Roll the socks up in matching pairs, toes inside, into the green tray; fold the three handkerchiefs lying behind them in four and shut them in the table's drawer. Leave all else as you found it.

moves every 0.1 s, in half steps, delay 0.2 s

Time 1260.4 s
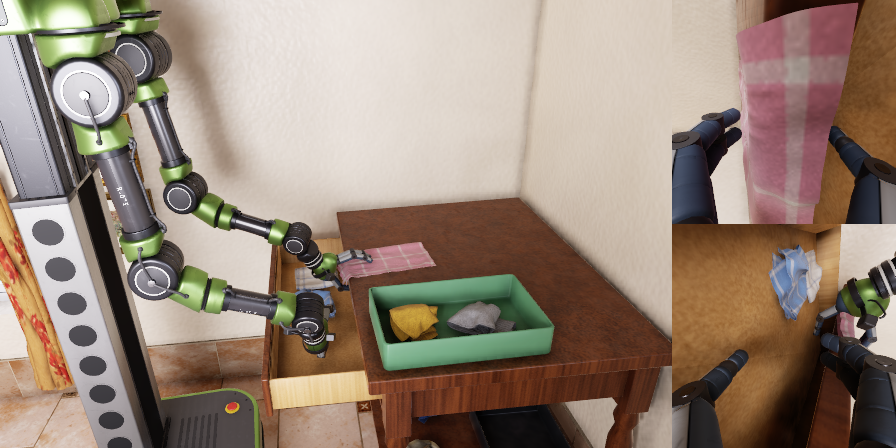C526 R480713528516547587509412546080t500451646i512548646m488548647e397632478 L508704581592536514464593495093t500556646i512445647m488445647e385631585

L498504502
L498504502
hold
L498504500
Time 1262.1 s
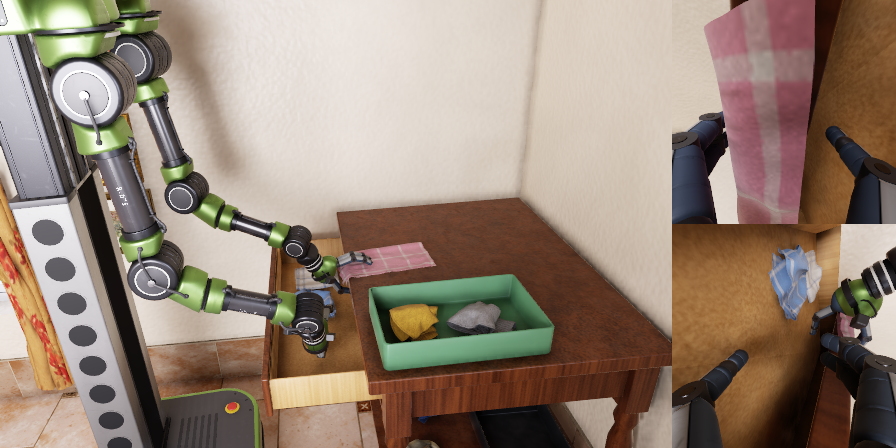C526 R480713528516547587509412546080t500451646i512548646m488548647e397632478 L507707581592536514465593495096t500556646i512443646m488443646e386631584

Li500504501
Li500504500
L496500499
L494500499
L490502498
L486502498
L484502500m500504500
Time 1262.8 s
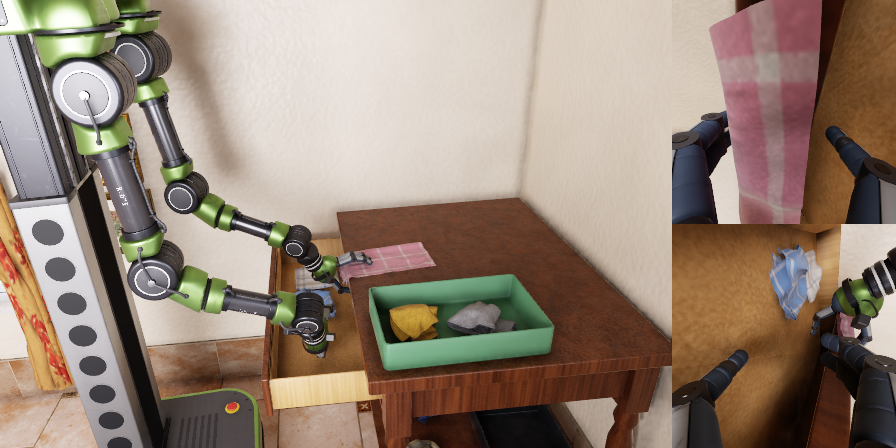C526 R480713528516547587509412546080t500451646i512548646m488548647e397632478 L507706581592536514465593495094t500556646i512444646m488444647e385631584

L482502499
L482500499
L482500497
L480500497i500504501
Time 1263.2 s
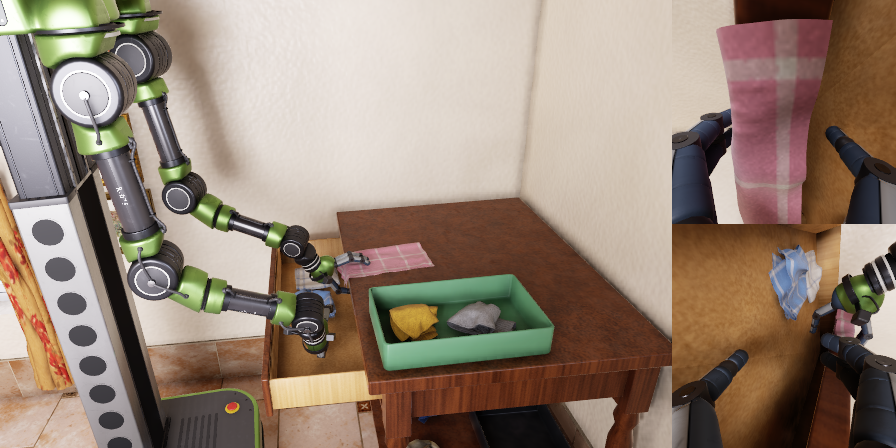C526 R480713528516547587509412546080t500451646i512548646m488548647e397632478 L505706581592536514465593495095t500556646i512444646m488444646e384631585

L480502497
L482502497
L486502498
hold
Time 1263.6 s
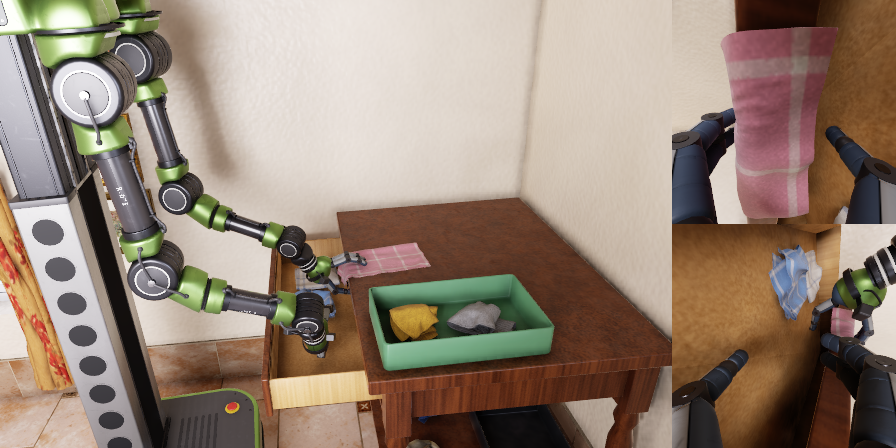C526 R480713528516547587509412546080t500451646i512548646m488548647e397632478 L503706580592536514465593495094t500556646i512444647m488444646e381632585

hold
Lm500505501
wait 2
Rt500503500i500497500m500496500 L494502499i500505500
Rt500507500i500494500m500495500
Rt500503500i500496500m500497500 L492502499
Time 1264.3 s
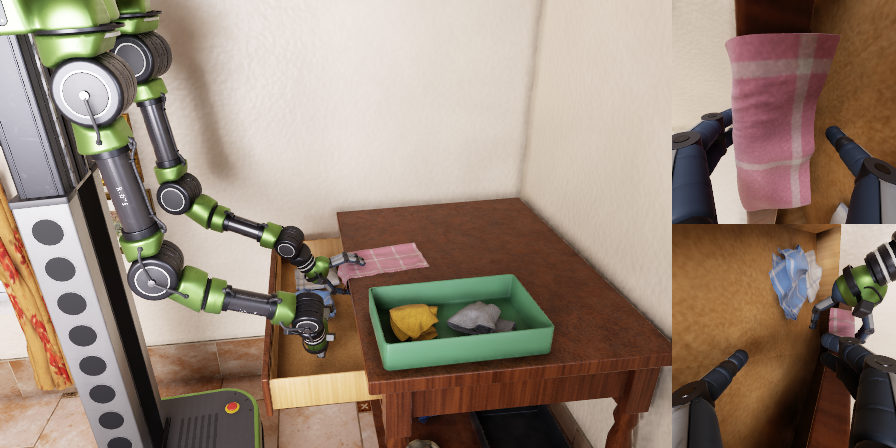C526 R480713528516547587509412546080t500451646i512548646m488548647e397632478 L502706580592536514465593495094t500556646i512444647m488444647e380632585

Rt500505500i500495500m500495500 L490502498
Rt500505500i500495500m500495500 L488502498
Ri500495500m500495500 L488502498
Rt500505500i500495500m500495500 L488502498
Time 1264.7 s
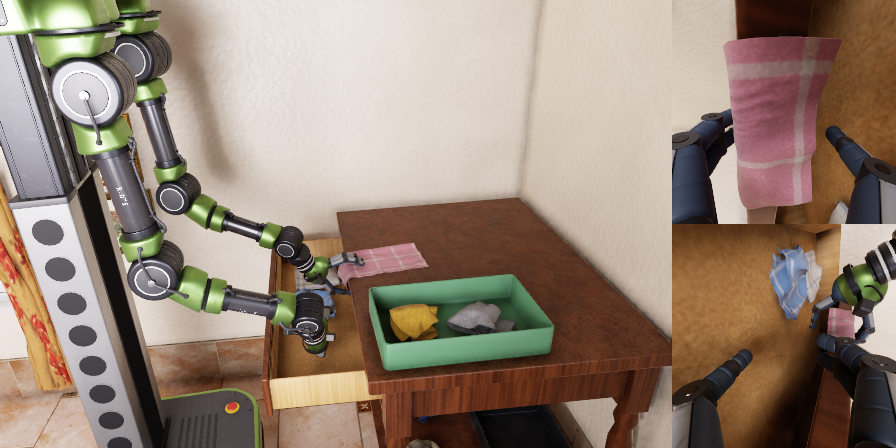C526 R480713528516547587509412546069t500457646i512543646m488543647e397632478 L501706580592536514465593495094t500556646i512445647m488444647e379632585

Rt500505500i500495500m500495500 L488502498
Rt500505500i500495500m500495500 L488502498
Rt500505500i500495500m500495500 L488502498
Rt500505500i500495500m500495500 L486502498
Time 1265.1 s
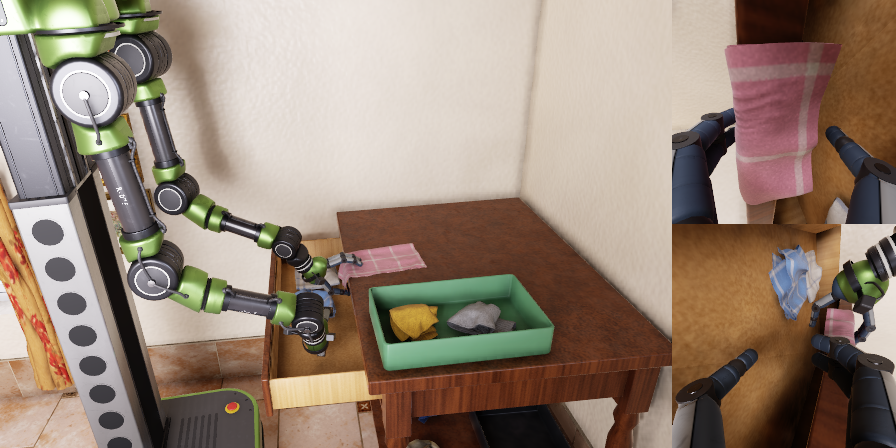C526 R480713528516547587509412546057t500463646i512537646m488537647e397632478 L500706580592536514465593495094t500556646i512445646m488444647e378632585

Rt500505500i500495500m500495500 L486502498
Rt500505500i500495500m500495500 L488502498
Rt500505500i500495500m500495500 L488502500
Rt500505500i500495500m500495500
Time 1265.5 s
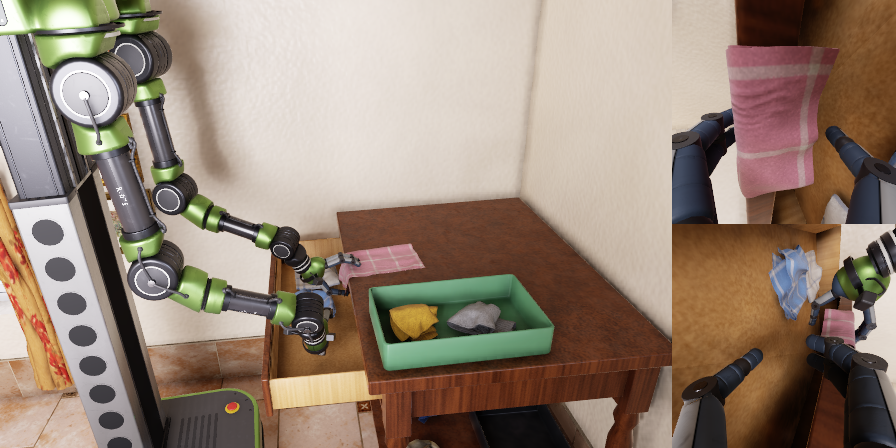C526 R480713528516547587509412546046t500469646i512531646m488532647e397632478 L498706579592536514465593495094t500556646i512445646m488444647e377632586

Rt500505500i500495500m500495500 L492502501m500506501
Ri500495500m500495500
Rt500507498i500495499m500494499
Rt500501500i500498500m500498500
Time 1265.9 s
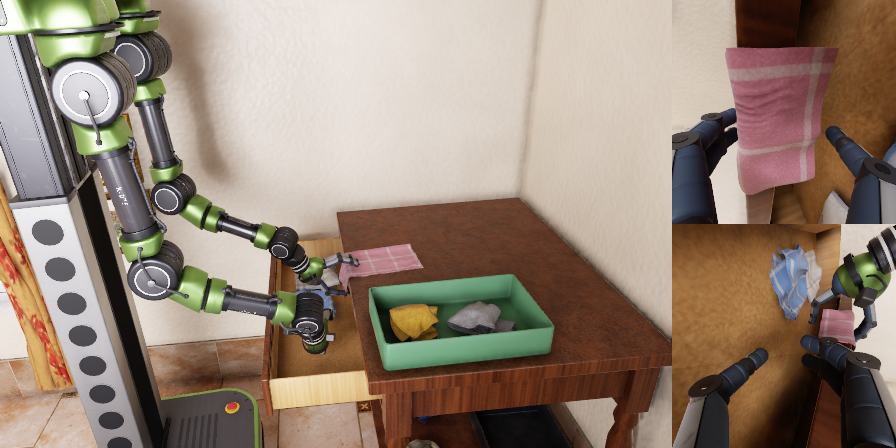C526 R480713528516547587509412546034t500475646i512526646m488526647e397632478 L497706579592536514465593495094t500556646i512445646m488444647e376632586

Lm500506500
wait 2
L496498499
L496496499500500502500
L496494499
L498492500t500503500i500501501m500502501
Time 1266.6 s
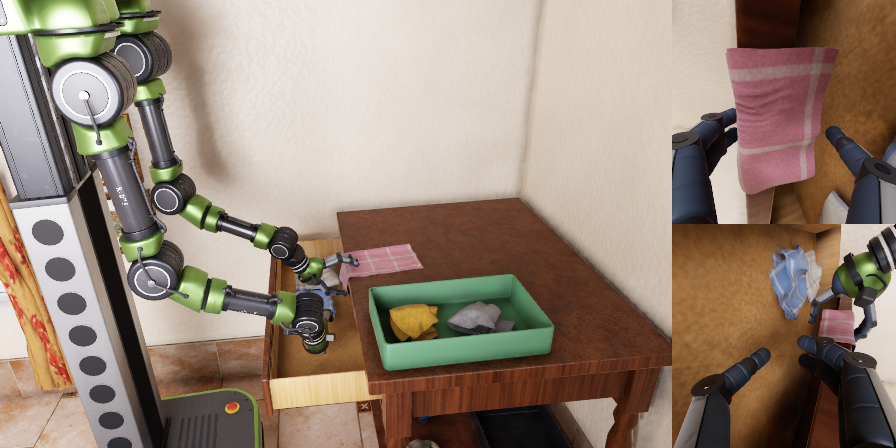C526 R480713528516547587509412546030t500476646i512523646m488523647e397632478 L497706579592536514465593495094t500556646i512445646m488445646e375632586

L504494503i500499501
L507496505t500504500i500497501m500499501
L515496506t500504500i500494500m500495500
L517496507t500504499i500494499m500493499
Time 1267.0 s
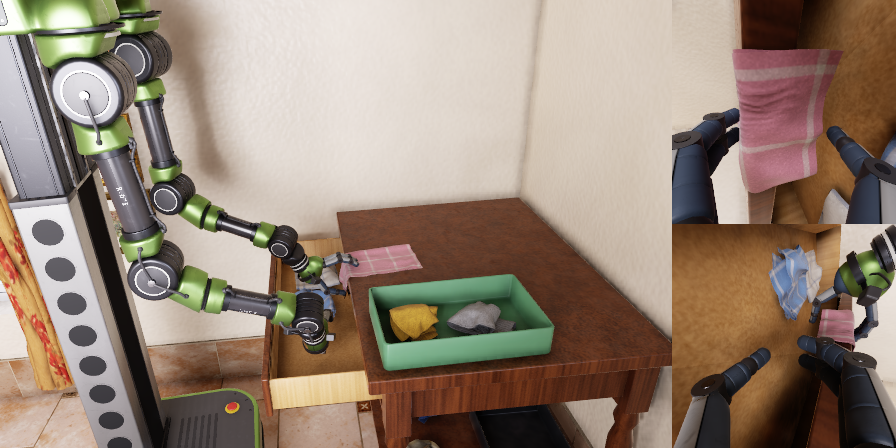C526 R480713528516547587509412546030t500476646i512523646m488523647e397632478 L497706579592537514464593495094t500558646i512446647m488446647e375632586

L521494505t500504499i500494499m500492499
L524494504t500504499i500495499m500493499
L526492504t500503500
L526492504i500498500m500498500
